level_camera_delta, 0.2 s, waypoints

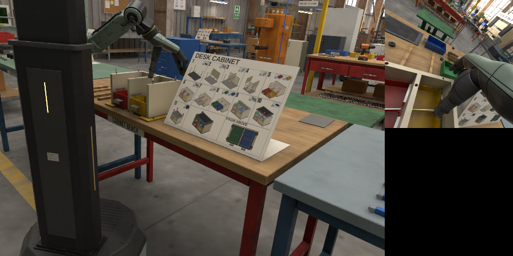R -92 207 1208, 5 100 3, 90 -6 44, 115, tips 19 -13 148, 27 125 149, 6 125 150, -16 126 145. Base. Camera 1233, 2 34 94, 100 -6 0

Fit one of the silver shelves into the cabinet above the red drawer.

R500500499500500500500t500500500i500500500m500500500r500501500 B521499463
